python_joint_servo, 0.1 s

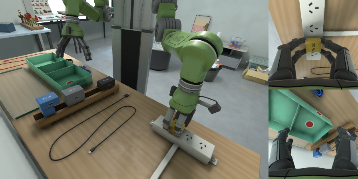R joints -1 -57 40 129 143 118 40, 293 -183 134, 29 5 -96, -19 98 0, 126, tips 18 -74 147, 18 74 147, -18 74 147, -18 -74 147. L joints 19 -2 46 56 138 122 -87, 504 346 56, 3 1 -100, 90 -44 2, 37, tips 19 26 145, 18 -27 145, -18 -26 145, -18 27 145. Torso joints 747. Base. Camera 855 276 416, -80 -20 -57, -28 96 6
right.servo_j([-0.012, -0.987, 0.702, 2.253, 2.495, 2.066, 0.705])
right.gripper.move(0.126)
right.move_thumb(0.018, -0.074, 0.147)
right.move_index(0.018, 0.074, 0.147)
right.move_middle(-0.018, 0.074, 0.147)
right.move_ring(-0.018, -0.074, 0.147)
left.servo_j([0.336, -0.040, 0.804, 0.982, 2.406, 2.127, -1.521])
left.gripper.move(0.037)
left.move_thumb(0.019, 0.026, 0.145)
left.move_index(0.018, -0.027, 0.145)
left.move_middle(-0.018, -0.026, 0.145)
left.move_ring(-0.018, 0.027, 0.145)
torso.move(0.747)
base.move(0.000, 0.000, 0.000)

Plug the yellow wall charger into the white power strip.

right.servo_j([-0.016, -0.984, 0.703, 2.250, 2.492, 2.069, 0.707])
left.servo_j([0.338, -0.031, 0.792, 0.978, 2.415, 2.111, -1.511])
left.gripper.move(0.022)
left.move_thumb(0.019, 0.015, 0.142)
left.move_index(0.018, -0.011, 0.141)
left.move_middle(-0.018, -0.011, 0.141)
left.move_ring(-0.018, 0.011, 0.141)
